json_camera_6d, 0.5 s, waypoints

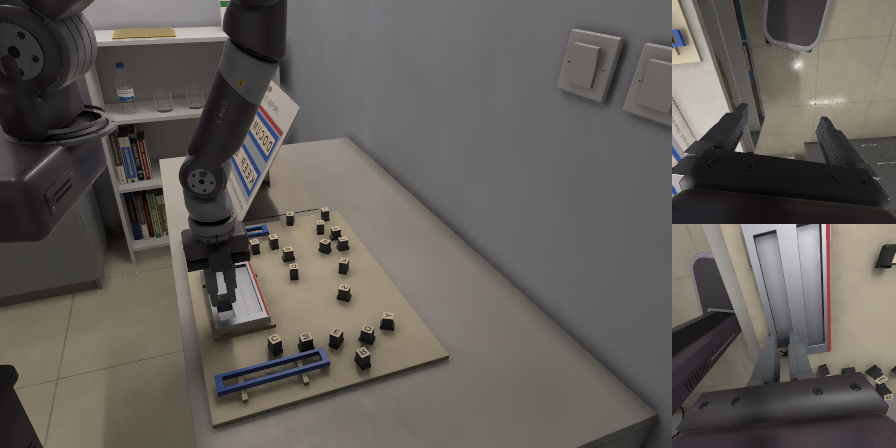R -188 117 769, -2 86 51, 93 -16 32, 17. L -561 -149 916, -2 86 51, -100 3 -8, 94. Base. Camera 1381, 2 -86 -51
{"right": {"position": [-0.188, 0.117, 0.769], "rotation": [-0.354, -0.486, 0.799, 0.935, -0.163, 0.315], "gripper": 0.017}, "left": {"position": [-0.561, -0.149, 0.916], "rotation": [0.086, 0.509, -0.856, -0.996, 0.028, -0.084], "gripper": 0.094}, "base": [0.000, 0.000, 0.000]}

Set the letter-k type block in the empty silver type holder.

{"right": {"position": [-0.186, 0.126, 0.771], "rotation": [-0.354, -0.486, 0.799, 0.935, -0.163, 0.315], "gripper": 0.013}, "left": {"position": [-0.561, -0.149, 0.917], "rotation": [0.086, 0.510, -0.856, -0.996, 0.028, -0.083], "gripper": 0.094}, "base": [0.000, 0.000, 0.001]}
